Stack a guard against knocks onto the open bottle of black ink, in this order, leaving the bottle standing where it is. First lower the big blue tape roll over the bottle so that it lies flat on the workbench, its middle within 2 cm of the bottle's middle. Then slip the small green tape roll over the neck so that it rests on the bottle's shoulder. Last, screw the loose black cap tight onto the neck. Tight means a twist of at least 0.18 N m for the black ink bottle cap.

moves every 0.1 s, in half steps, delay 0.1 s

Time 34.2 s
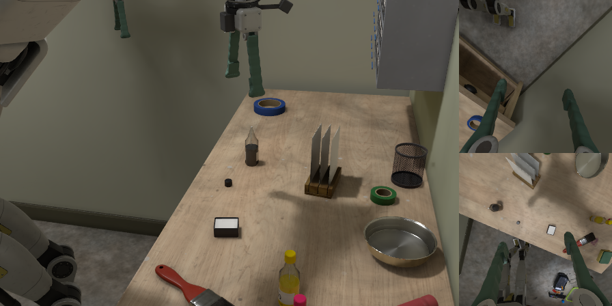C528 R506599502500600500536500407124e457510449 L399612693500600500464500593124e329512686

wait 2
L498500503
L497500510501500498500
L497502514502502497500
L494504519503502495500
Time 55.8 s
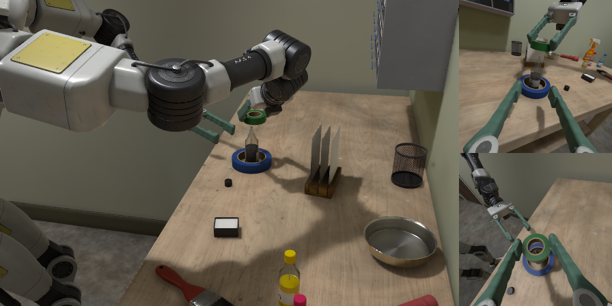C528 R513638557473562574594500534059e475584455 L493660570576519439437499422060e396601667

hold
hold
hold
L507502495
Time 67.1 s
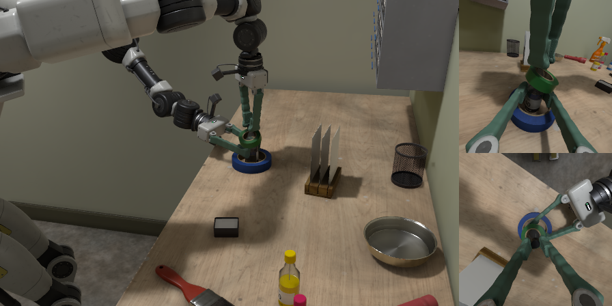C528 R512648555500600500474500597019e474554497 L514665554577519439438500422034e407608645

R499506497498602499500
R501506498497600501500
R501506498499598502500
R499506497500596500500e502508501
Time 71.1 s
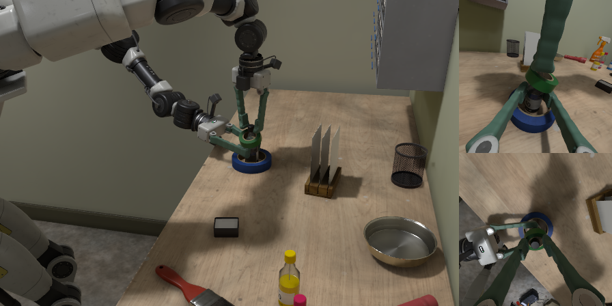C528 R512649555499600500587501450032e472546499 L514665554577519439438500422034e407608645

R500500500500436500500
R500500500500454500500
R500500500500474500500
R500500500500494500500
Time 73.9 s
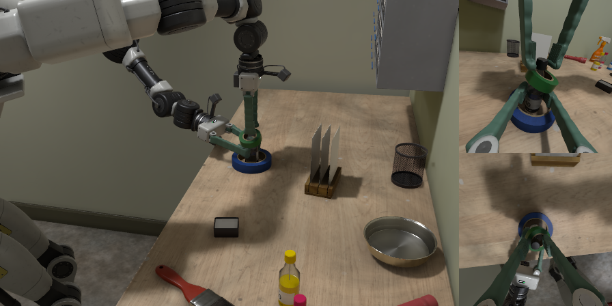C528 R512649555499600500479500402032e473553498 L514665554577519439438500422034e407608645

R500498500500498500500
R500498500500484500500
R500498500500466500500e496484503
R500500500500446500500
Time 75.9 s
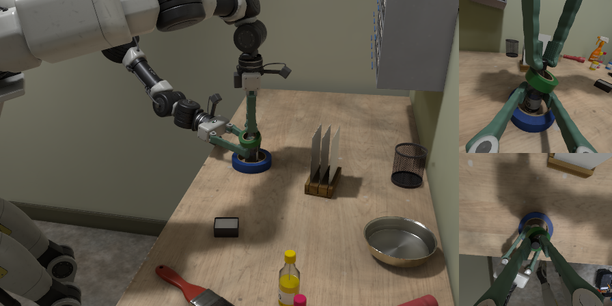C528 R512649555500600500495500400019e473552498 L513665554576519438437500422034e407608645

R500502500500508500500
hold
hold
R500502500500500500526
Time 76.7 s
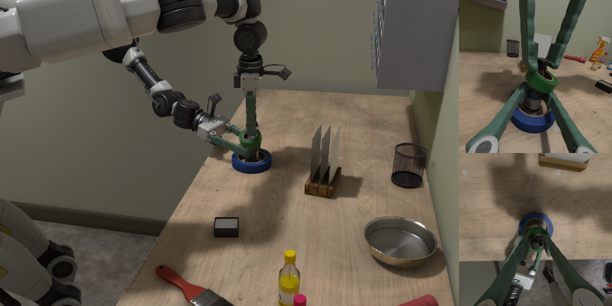C528 R512649555500600500490500401043e473553498 L514665554577519439438500422034e407608645

hold
R498498499
R497496498
R497496496
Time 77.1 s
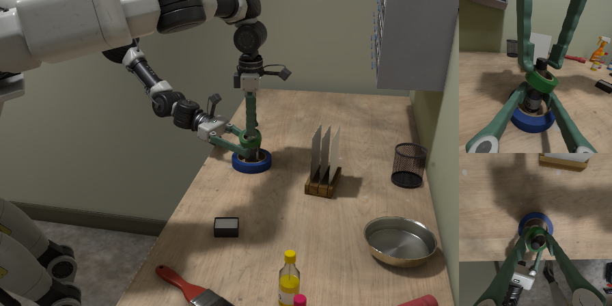C528 R512649555500600500490500401045e473552497 L514665554577519439438500422034e407608645

R497498494
R496502491
R496506491
R497508496
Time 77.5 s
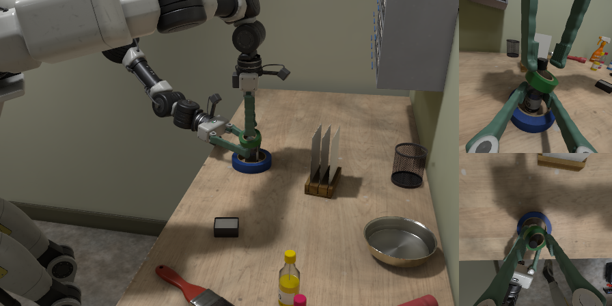C528 R511649554500600500490500401045e474552495 L514665554577519439438500422034e407608645

R499510502
R500512504
R502512505
R504510505
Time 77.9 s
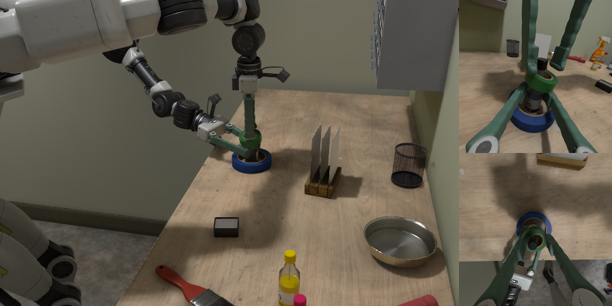C528 R511651554500600501490501401045e474553496 L513665554577519439438500422034e407608645

R504510505
R502506505
R501506503
hold
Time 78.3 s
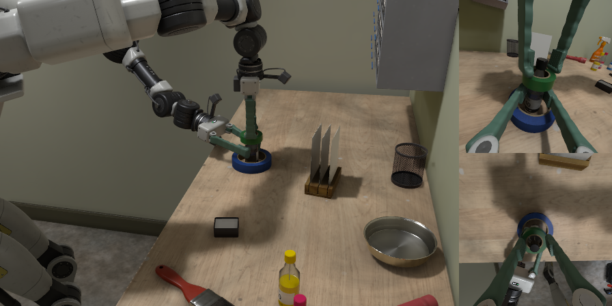C528 R512652555500600500490500401045e473554498 L514665554577519439438500422034e407609645

hold
hold
L500498500501500498526
R500506500
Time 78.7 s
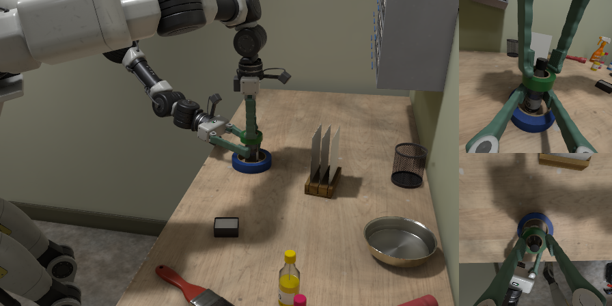C528 R512652555500600500490500401045e473554498 L514665554577519439438500422034e407608645

hold
hold
hold
hold
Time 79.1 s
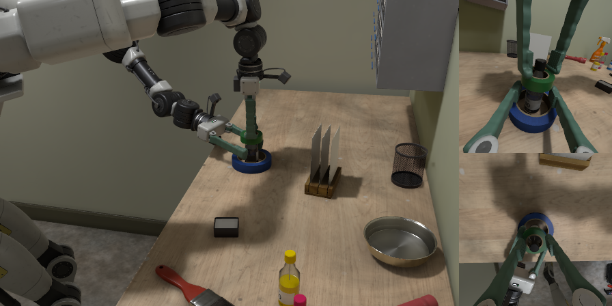C528 R512652555500600500490500401045e474554497 L513664554577519439438500422060e407608645

L500502500
R500500500 L496500503
R500492500 L491498509
R500486500 L482494515
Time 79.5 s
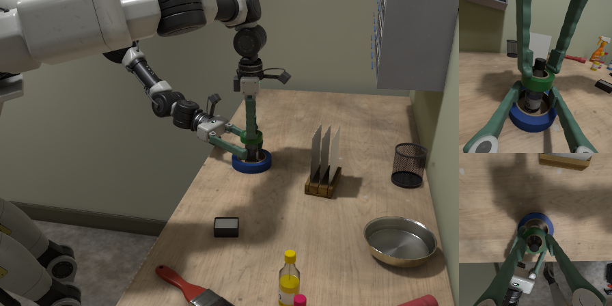C528 R512652555500600500490500401045e474554497 L513665554577519439438501422060e407608646

R498482499500500500506 L472490521
R497470498e498476499 L460484530
R495452497e497462496 L451478539
R489438491e496446486 L446472543
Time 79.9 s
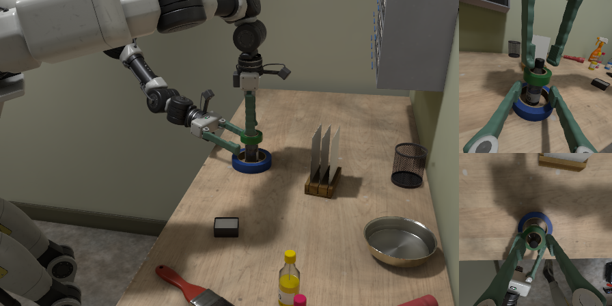C528 R512646555500600500490500401051e473548496 L506662560577519439438501421060e403604656

R479436484e494442474 L448468540
R476440482e500460470 L459464532
R476460482499500502500e504490472 L467474523e481480542
R484474487e507502479 L481482514
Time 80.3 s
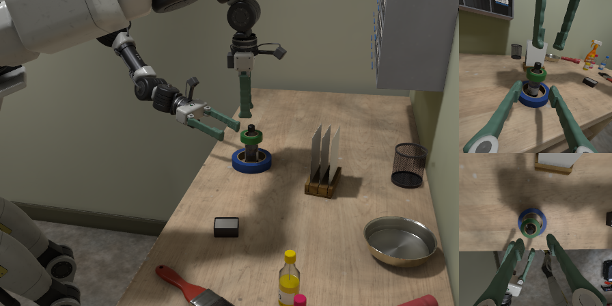C528 R507632552500600500490500401051e473540490 L495654568577519439438501421060e397598667

R490486490e505504487 L488492509
R497482498e501494494 L501482507
hold
R498504499
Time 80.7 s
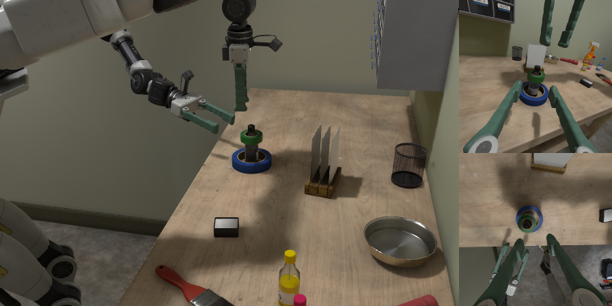C528 R505629550500600500490500401051e473541487 L493652570577519439438501422060e396597670

hold
L500502500
hold
hold
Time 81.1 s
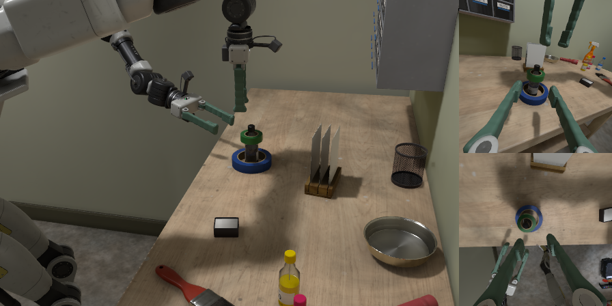C528 R505629550500600500490500401051e473541488 L493652570577519439438501422060e396597669

hold
L500502500
hold
hold
hold
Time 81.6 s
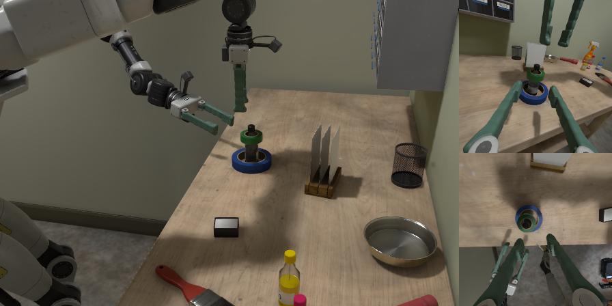C528 R505629550499600500490500401051e473541488 L493653570577519439438501422060e395597669

hold
hold
hold
hold
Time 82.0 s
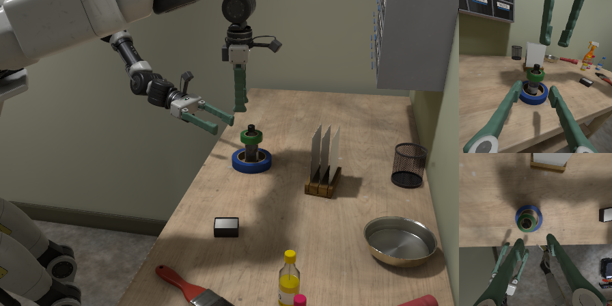C528 R505629550500600500490500401051e473541488 L493652570577519439438501422060e396597669

hold
hold
hold
hold
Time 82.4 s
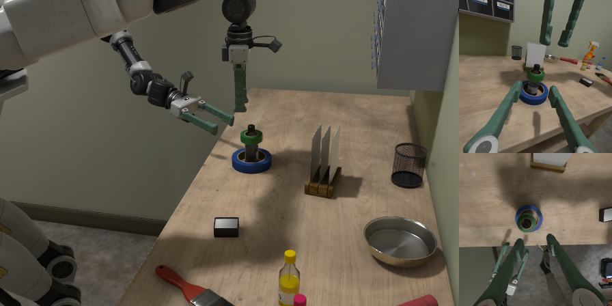C528 R505629550500600500490500401051e473541488 L493652570577519439438501422060e396597669

done
